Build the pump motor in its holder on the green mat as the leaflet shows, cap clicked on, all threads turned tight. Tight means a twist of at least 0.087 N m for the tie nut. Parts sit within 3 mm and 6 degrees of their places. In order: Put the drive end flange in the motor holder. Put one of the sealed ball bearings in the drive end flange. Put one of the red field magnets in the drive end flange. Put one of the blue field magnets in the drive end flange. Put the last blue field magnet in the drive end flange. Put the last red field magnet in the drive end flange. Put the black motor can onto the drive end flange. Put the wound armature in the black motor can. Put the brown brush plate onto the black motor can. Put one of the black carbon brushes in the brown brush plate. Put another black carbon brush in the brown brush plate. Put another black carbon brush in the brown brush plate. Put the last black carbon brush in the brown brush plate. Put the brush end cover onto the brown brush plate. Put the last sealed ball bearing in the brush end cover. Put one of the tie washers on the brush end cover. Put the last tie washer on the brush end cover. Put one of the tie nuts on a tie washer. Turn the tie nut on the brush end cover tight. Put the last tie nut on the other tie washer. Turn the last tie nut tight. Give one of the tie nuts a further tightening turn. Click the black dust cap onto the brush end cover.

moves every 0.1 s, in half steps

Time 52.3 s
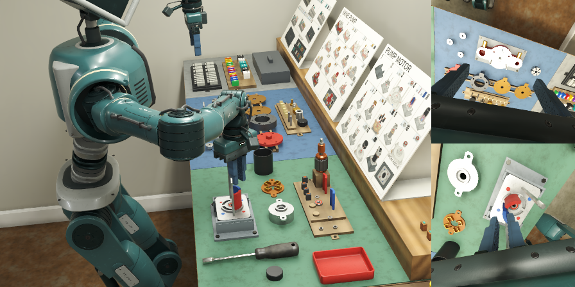C527 R499681562499600500424499435015e473611493 L472635707501600501485499599110e402584735

R561492503500514500500e522488520
R580502503500518500500e529488526
R595510504500522500500
R601516504500526500500
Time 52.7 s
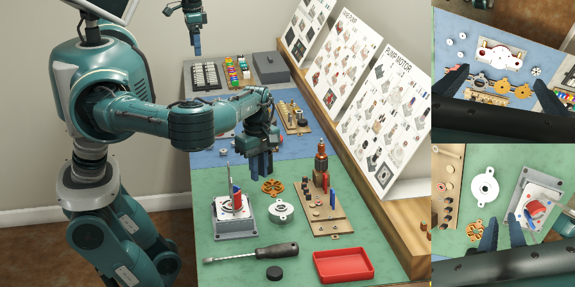C527 R514680563499600500417499445018e479610499 L472635707501600501485499599110e402584736

R603516503500526500500
R601516504499526498500
R602516506501526497500e543506555
R604518505501524497500e543510559
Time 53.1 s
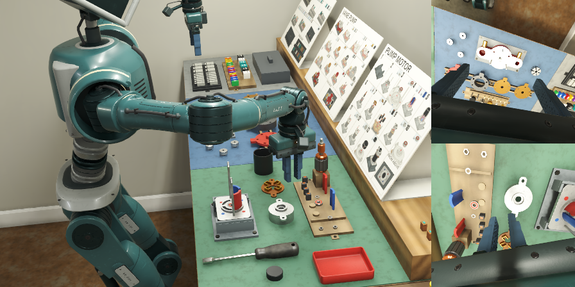C527 R536684564499600500408499462018e488611509 L472635707501600501485499599110e402584735

R601518504499524498500e543514565
R593518505499522498500e539516567
R573518503499518498500e531522557
R554522502500514500500e521522546
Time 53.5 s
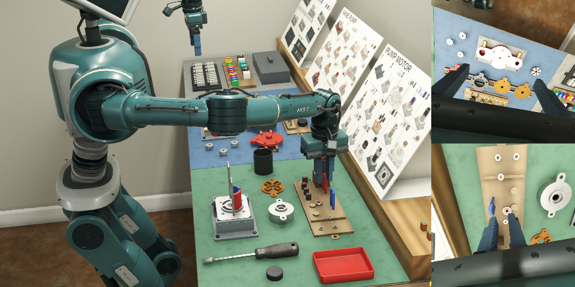C527 R555688565499600500403499476018e496615522 L472635707501600501485499599110e402584736

R532524501500508500500
R517522500499504498500
hold
hold
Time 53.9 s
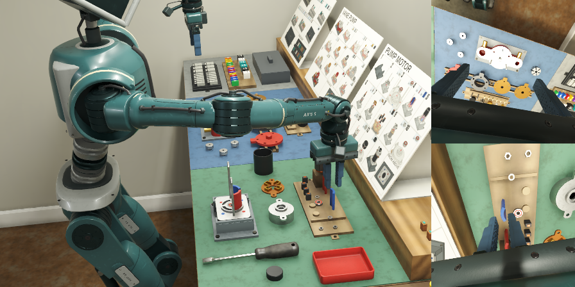C527 R559692565499600500402499480018e498618526 L472635707501600501485499599110e402584735

R500500500
hold
R500502500
R500506500
R499514498
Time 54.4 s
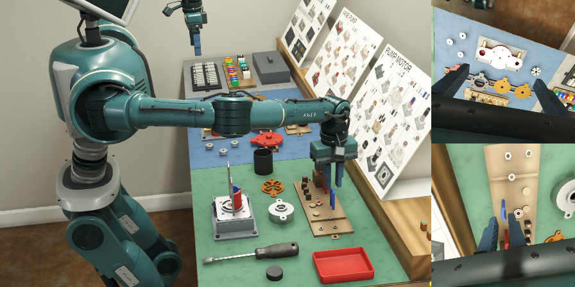C527 R559692565499600500402499480018e498618526 L472635707501600501485499599110e402584735

R500522500
R500530500
R500526500
R500518500500500500495
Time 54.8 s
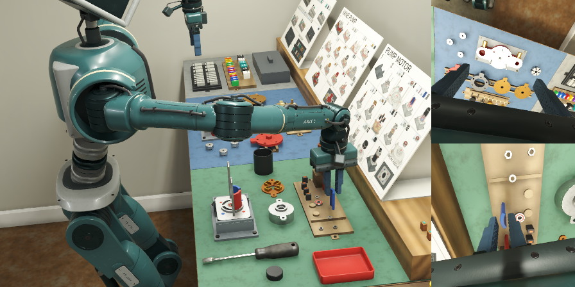C527 R559698565499600500402499480018e498621527 L472635707501600501485499599110e402584735

R500508500
R498504501500500500495
R500500500500500500496
R500500500
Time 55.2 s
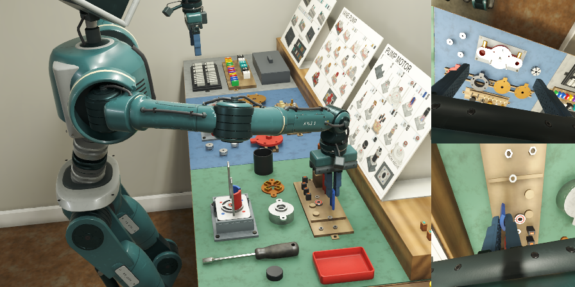C527 R559699565499600500402499480009e498621527 L472635707501600501485499599110e402584735

R500500500500500500497
hold
hold
R500498500
R500492500
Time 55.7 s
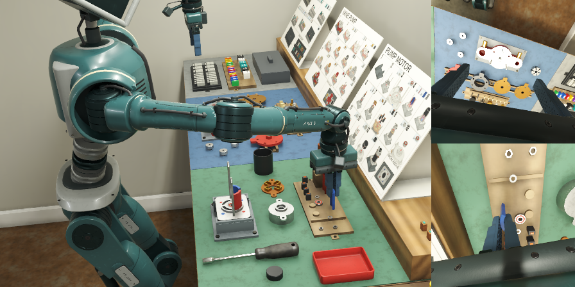C527 R559699565499600500402499480007e498621527 L472635707501600501485499599110e402584735

R500480500
R496464499500504500500
R489454500502510499500
R473456497502526499500e487466469
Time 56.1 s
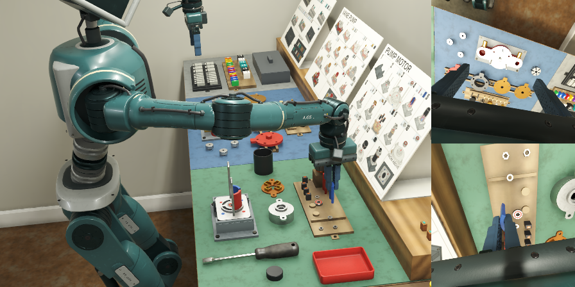C527 R558692565499600500401500483007e497618525 L472635707501600501485500599110e402584735

R457464492500544500500
R438468488500560500500
R425470487501572502500
R421468486501578502500
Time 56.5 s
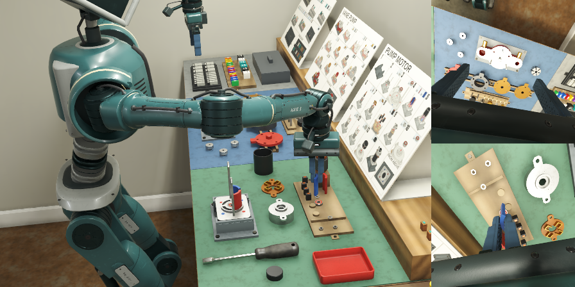C527 R546685563500600500403500523007e491612514 L472635707501600501485499599110e402584736

R419468489501580502500e459472447
R417468488500582500500e459472451
R417468488501582502500e457480452
R416468486501582502500e456486454
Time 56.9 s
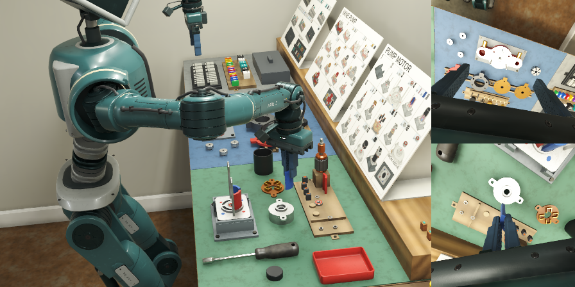C527 R529678560501600500432500573007e482607503 L472635707501600501485500599110e402584736

R418470485501582502500e455490457
R419470487501582502500e457494463
R417468488499582503500e454492461
R417468488499582503500
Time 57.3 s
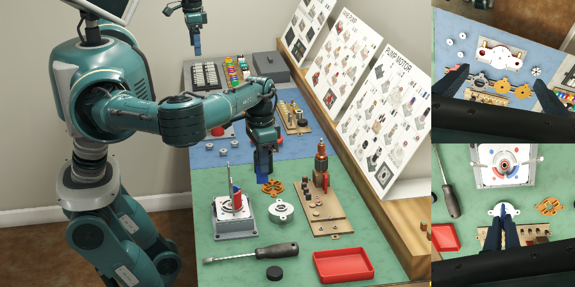C527 R512671557500600500484500599007e473605494 L472635707501600501485500599110e402584736

R419468487501580502500
R425474487501576502500
R432480488501568502500
R447496494501554502500
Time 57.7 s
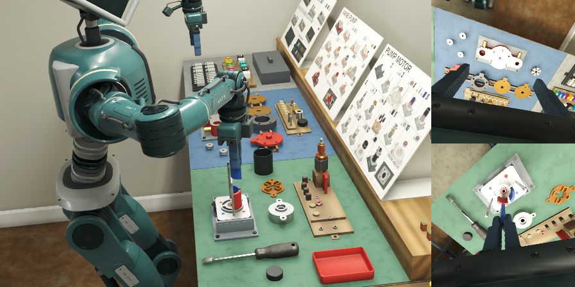C527 R496665555500600500537500593007e463606487 L472635707501600501485499599110e402584735

R462516495500538500500
R477542496498524501500
R489562498501514502500
R496572499501506502500e507512502
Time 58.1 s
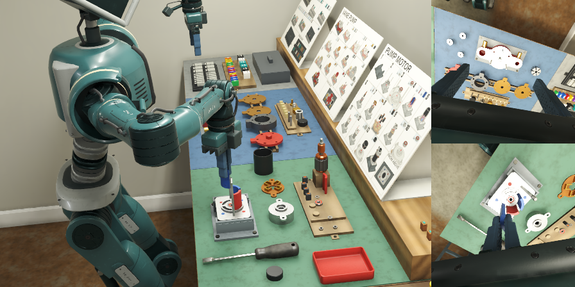C527 R490673554500600500555500583007e461610485 L472635707501600501485499599110e402584736

R500568500
R500550500
R500530500
R500512500
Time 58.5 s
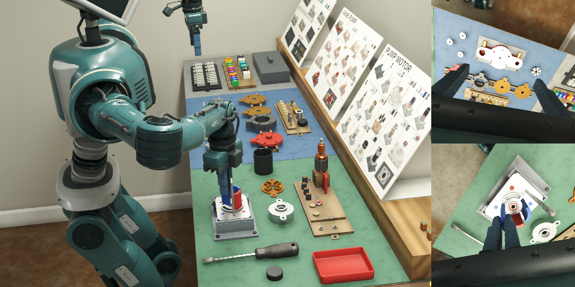C527 R490684554499600500556501583007e463612486 L472635707501600501485499599110e402584736

hold
hold
R500502500
R500506500500502500500
R500512500
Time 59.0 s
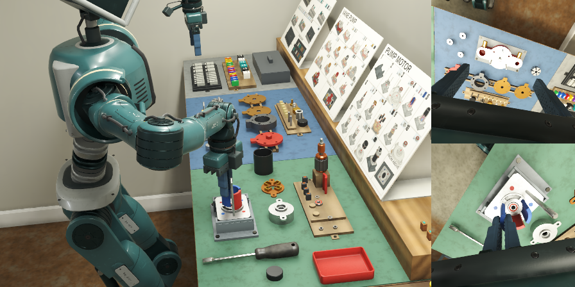C527 R490685554499600500556501583007e463612486 L472635707501600501485499599110e402584736

R502514499
R500512500
R500510500
hold
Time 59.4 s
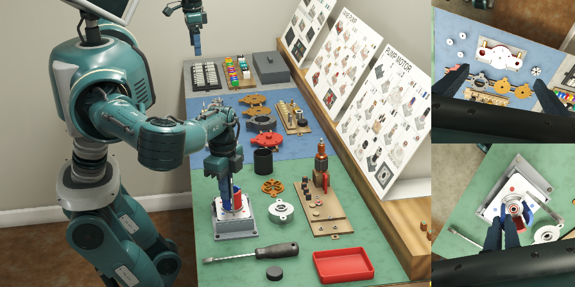C527 R490688554499600500557501582007e464613487 L472635707501600501485499599110e402584736

hold
hold
R500502500
R500504500
R500504500
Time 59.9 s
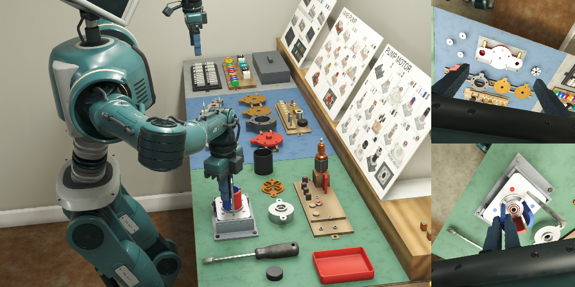C527 R490688554499600500556501583007e464613487 L472635707501600501485499599110e402584736

R500504500500500500508
hold
hold
hold
hold
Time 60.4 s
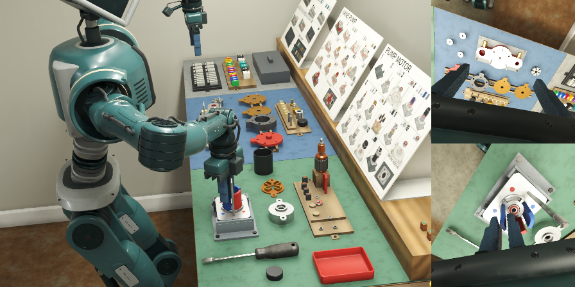C527 R490689554499600500556501583015e464613487 L472635707501600501485499599110e402584736

R498492501
R498478501
R500458500
R503440501
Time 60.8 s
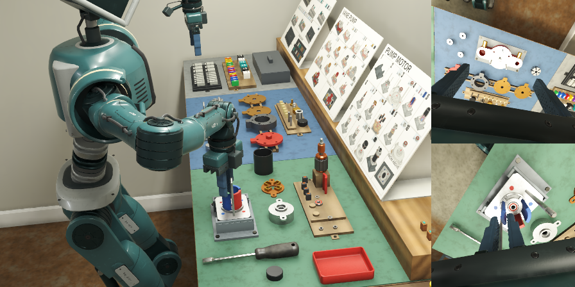C527 R490683554499600500556500583015e463612486 L472635707501600501485499599110e402584736

R505424502500502500500
R508416504500504500503
R513428506500506500500e503470508
R520448510500510500500
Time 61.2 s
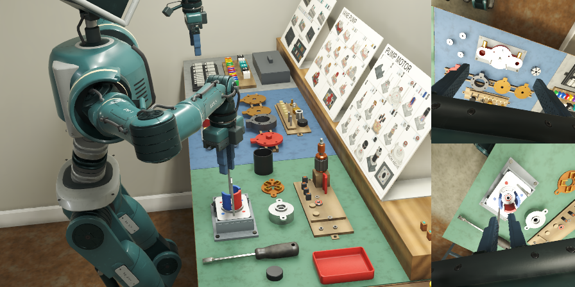C527 R492667555500600500559500581018e461608486 L472635707501600501485499599110e402584736

R533476516500514500500
R547498519500520500500
R565516526500528500500
R578526533500534500500
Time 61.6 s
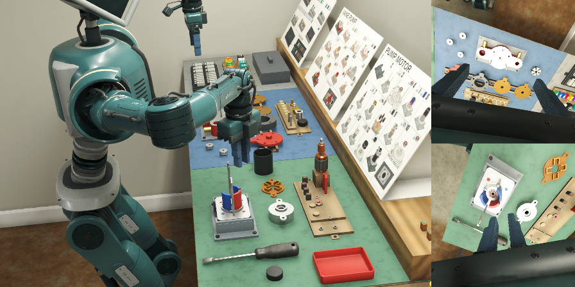C527 R503667560499600500572501569018e469604491 L472635707501600501485499599110e402584735

R583532536500536500500
R586532537500538500500e559488557
R588532536499538498500
R588532538499538498500
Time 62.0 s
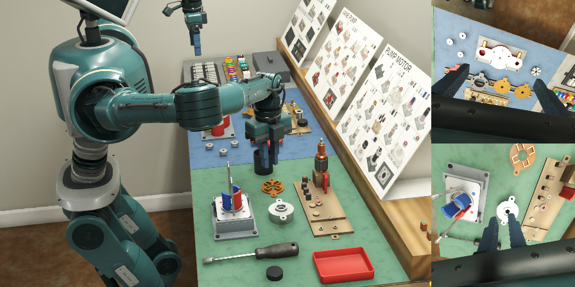C527 R521674567499600499588501547018e482602504 L472635707501600501485499599110e402584735

R588532538500538500500
R588532536502538499500
R588532536501538497500
R588532536499536498500e542518574
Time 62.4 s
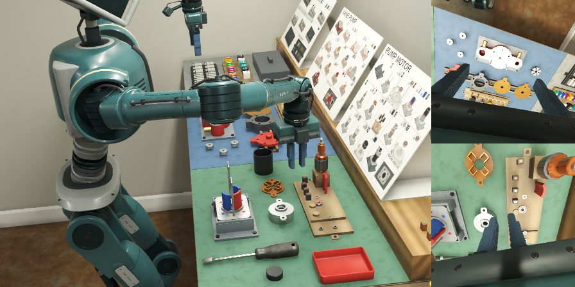C527 R540681575499600500598501522018e492605518 L472635707501600501485499599110e402584735

R586532537499536498500e539522579
R582532534499536498500e533526579
R567532527500530500500
R552532520500522500500
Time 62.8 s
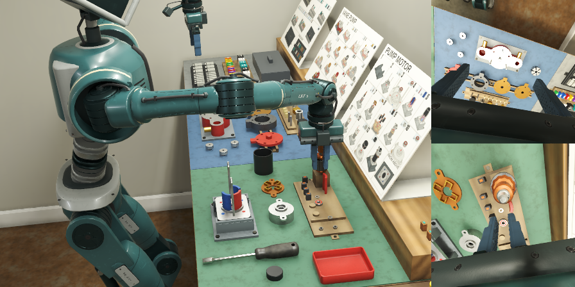C527 R555688582498600499600502499018e500611534 L472635707501600501485499599110e402584736

R530530513501512497500
R515524505501506497500
R506512500
hold
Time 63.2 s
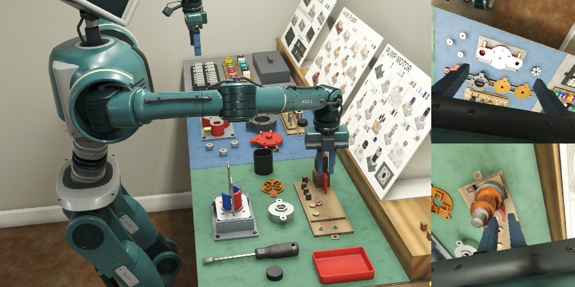C527 R558692583499600500600501494018e501615539 L472635707501600501485499599110e402584736

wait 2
R500500500500498500500
R500500500500494500500
R499502503500488500500
R499504503500484500500
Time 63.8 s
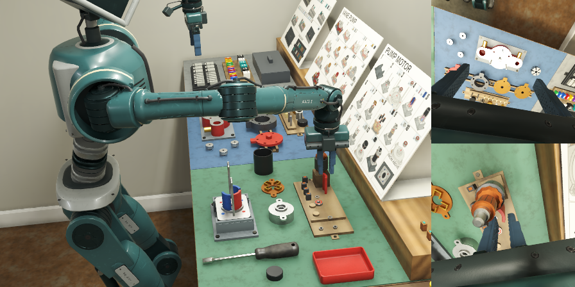C527 R558692583499600500600501499018e501615539 L472635707501600501485499599110e402584736

R499506503500484500500
R501510502500486500500
R501518502
R500526500
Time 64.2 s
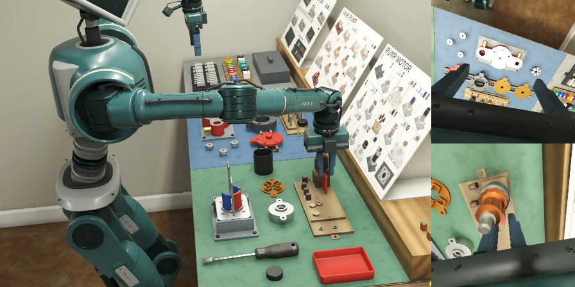C527 R558694584499600500600501508018e501617540 L472635707501600501485499599110e402584736

R500526500
R500520500500500500495
R500512500
hold
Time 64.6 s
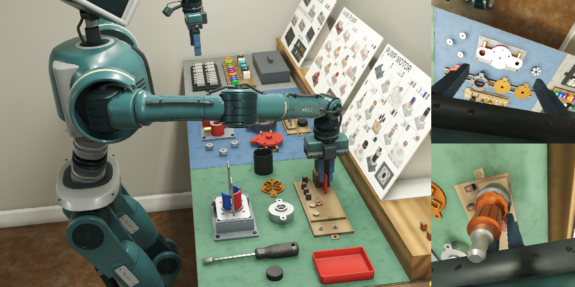C527 R558699584499600500600501508013e502619540 L472635707501600501485499599110e402584736

R500500500499500498496
hold
R500500500500500500497
hold
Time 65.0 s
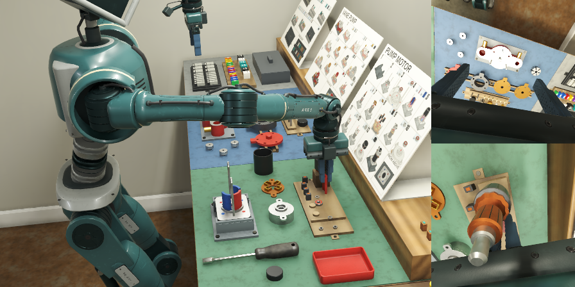C527 R558699584500600500600500508008e501619540 L472635707501600501485499599110e402584736

R500500500
R500498500
R500490500
R500478500
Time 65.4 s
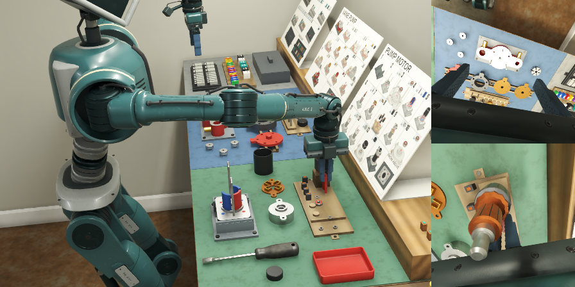C527 R558697584499600500600501508008e501619540 L472635707501600501485499599110e402584736

R500458500
R498438501e497462492
R498416501e495448493
R497406499500498500500
